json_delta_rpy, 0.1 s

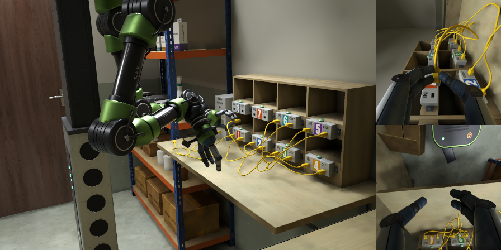R 284 -213 988, 26 0 -96, 0 100 0, 46, tips 0 -31 145, 12 31 147, -12 32 146. L 578 119 1042, 39 -92 1, 11 4 -99, 6, tips 0 9 143, 12 -15 146, -12 -14 146. Base. Camera -247 -1193 1402, 40 89 -23, 91 -42 -5

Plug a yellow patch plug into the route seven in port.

{"right": {"position": {"x": 0.3, "y": 0.1, "z": -0.1}}, "left": {"position": {"x": 13.6, "y": 0.9, "z": 2.4}, "rotation": {"roll": -0.8, "pitch": -0.2, "yaw": -1.2}, "grip": 0.00}}
